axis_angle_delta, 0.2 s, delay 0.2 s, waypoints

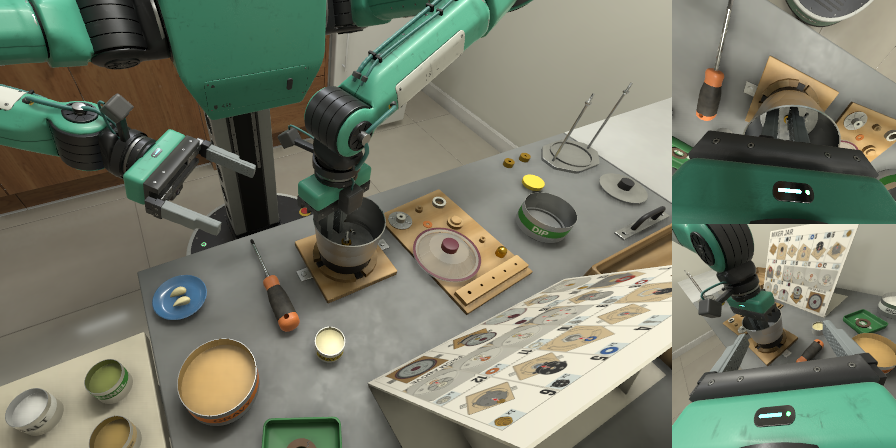R 507 -168 183, 63 73 -26, 76 -65 0, 110. L 539 -18 76, 0 0 -100, -27 96 0, 15. Base. Camera 906 -230 550, -58 35 -74, 46 89 6

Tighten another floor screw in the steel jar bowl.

right position: 0.0 0.0 0.0; rotation: 0.53 0.83 -0.17 0.3
left position: 0.0 0.0 0.0; rotation: 0.00 0.00 1.00 28.5
base: 0.0 0.0 0.0
